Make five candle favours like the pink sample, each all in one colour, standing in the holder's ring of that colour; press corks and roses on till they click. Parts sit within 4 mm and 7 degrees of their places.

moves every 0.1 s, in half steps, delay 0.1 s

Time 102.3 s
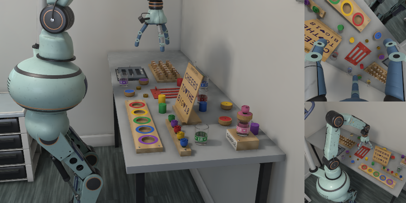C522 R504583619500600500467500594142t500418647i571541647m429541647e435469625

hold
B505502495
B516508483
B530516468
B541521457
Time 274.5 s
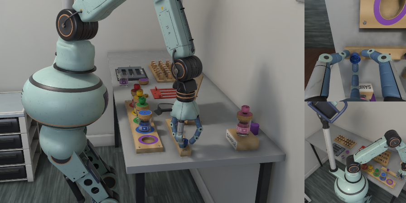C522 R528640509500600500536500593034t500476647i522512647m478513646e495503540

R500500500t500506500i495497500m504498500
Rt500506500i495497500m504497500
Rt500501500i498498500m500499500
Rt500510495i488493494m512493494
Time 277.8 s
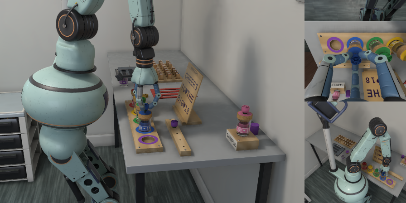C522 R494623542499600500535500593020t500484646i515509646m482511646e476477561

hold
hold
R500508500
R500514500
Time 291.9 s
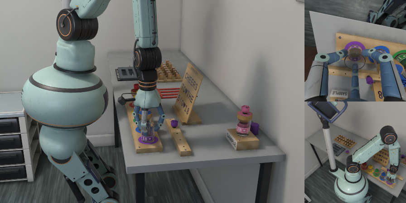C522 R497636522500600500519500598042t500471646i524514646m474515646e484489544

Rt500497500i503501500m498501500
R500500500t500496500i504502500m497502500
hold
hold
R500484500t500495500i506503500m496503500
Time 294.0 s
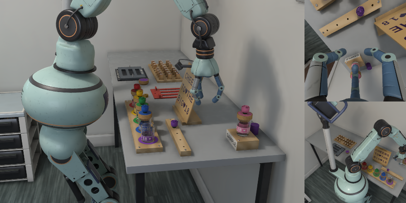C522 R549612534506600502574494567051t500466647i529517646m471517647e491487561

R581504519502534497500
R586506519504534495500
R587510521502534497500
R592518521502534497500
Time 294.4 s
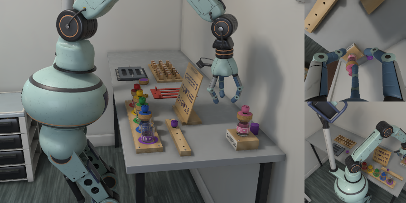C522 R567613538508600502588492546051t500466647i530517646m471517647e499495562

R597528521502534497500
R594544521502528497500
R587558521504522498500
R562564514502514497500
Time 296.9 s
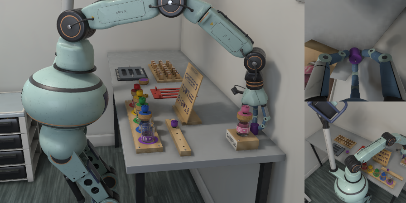C522 R597642545510599502598489516035t500476647i523513646m478512647e519533562

Rt500505500i496498500m505498500
Rt500501499i499499499m502499499
Rt500505498i494496497m507496497
R500498500t500509496i489493495m512492494
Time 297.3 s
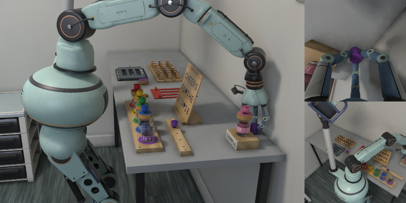C522 R597642545510599502598489516030t500479647i521512647m480512647e519533562

R500486500t500511495i486492494m514491493
R498472499i486493494
R491448498
R478430496500496500500
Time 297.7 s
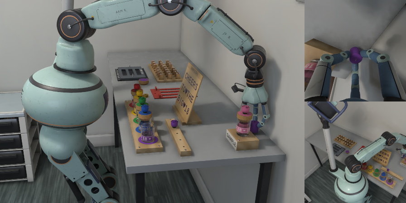C522 R597639545511599502598489516028t500479646i520511646m481511646e518530563

R454422491500490500500
R432430484499486502500
R417438480499480502500
R410448480502476501500
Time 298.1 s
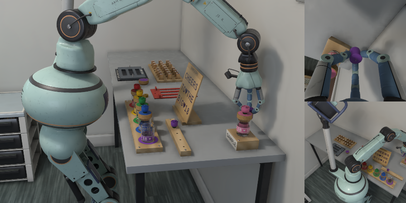C522 R587623543511599502597489523028t500480646i520512646m481511646e511513563

R406460479502472501500
R400468477499468502500
R400478477499466502500
R401482478500464503500
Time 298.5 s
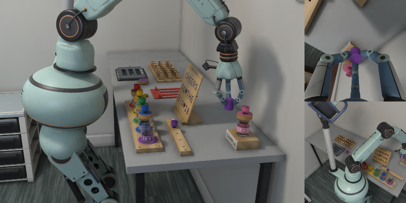C522 R567614538510599504590489542028t500480646i520512646m481511646e499496561

R404484478500464503500
R404484478499464502500
R405486476499466502500
R404486478500466503500
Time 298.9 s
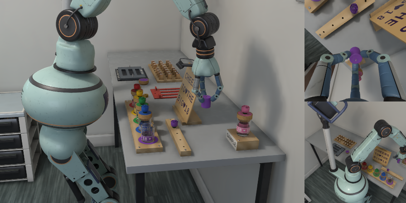C522 R546610533509599507576489565028t500480646i520512646m481511646e487485560

R401486478500464503500
R401490478499464502500
R396498474499466502500
R398508476499470502500
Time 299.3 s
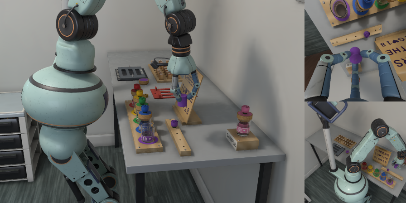C522 R521607528506599509554489584028t500480646i520512646m481511646e475477558

R402524476499474502500
R411538478499478502500
R434548485500486503500
R459548491500492503500
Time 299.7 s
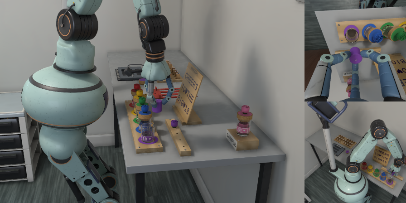C522 R501613523505599510538489592028t500480646i520512646m481511646e471477552

R481538496
R494522498
hold
R500502500
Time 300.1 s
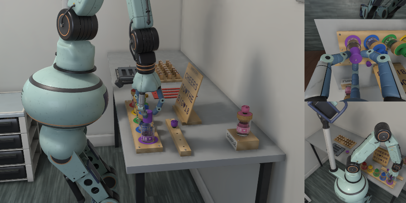C522 R497620522503599510536490593028t500480646i520512646m481511646e474480549

hold
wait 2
R501506498
R502514497
R504524498
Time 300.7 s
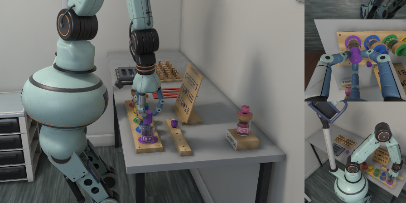C522 R497621522503599510536490593028t500480646i520512646m481511646e474480548

R503530500
R500528500
R498522499
R500514500
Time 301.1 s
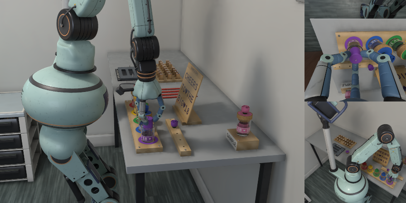C522 R498626522503599510536490593028t500480646i520512646m481511646e477484545

R500508500t500507497i490494496m510494495
Rt500502499i497498499m504498499
R500500500t500499500i501501500m499501500
Rt500497500i503502500m497502500
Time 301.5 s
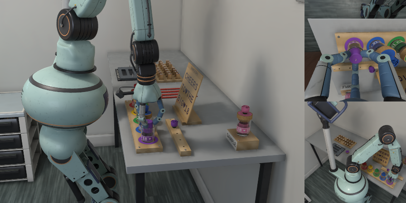C522 R498629522503599510536490593029t500479646i521511646m481511647e479485544

Rt500496500i503502500m496502500
hold
Rt500497500i501500500
hold
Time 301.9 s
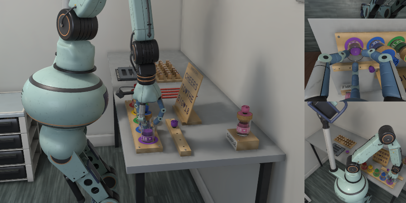C522 R498628522503599510536490593036t500475646i523513646m478513647e479485544

hold
Rt500499500
Ri500501500
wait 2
R500486500t500497500i502501500m497502499
R501468506t500494500i505503500m494503499
R503448522t500485500i513507500m486508500
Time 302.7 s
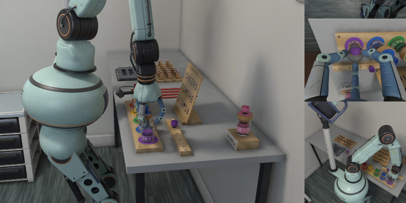C522 R498627522503599510536490593039t500472646i524514646m477514647e478485544

R506436545
R512446574i509505500
R516464598500500500500
R518484609
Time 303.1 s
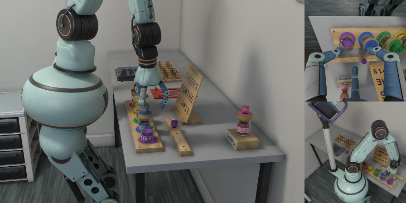C522 R499616531504600509536490593067t500458646i536520647m464521647e472476556

R514500611499500502500
R513506612
R512508614500498500500
R510508616500498500500
